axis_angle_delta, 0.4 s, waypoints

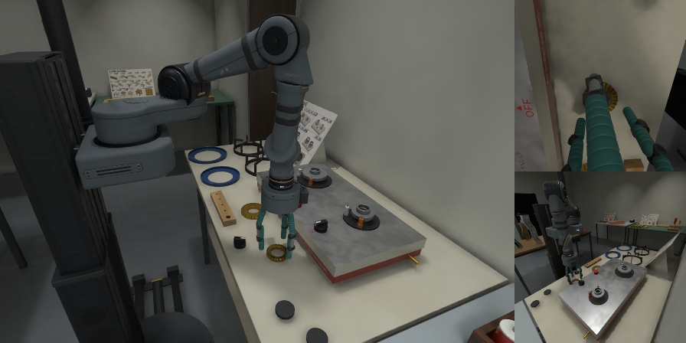R 400 -167 38, 0 0 -100, -72 -69 0, 79. Base. Camera 109 -728 588, 33 83 -45, 93 -37 1

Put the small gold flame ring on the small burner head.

position: 0.0 0.1 -2.1; rotation: 0.38 0.57 0.72 0.1
base: 0.0 0.0 0.0
